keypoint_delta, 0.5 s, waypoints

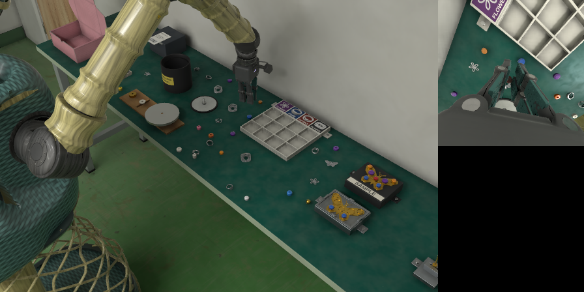R 53 1049 1433, 1 100 2, -48 3 -88, 12. Camera 1923, -3 66 75, 100 5 0

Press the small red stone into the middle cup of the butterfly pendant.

R597494320489501489508500508
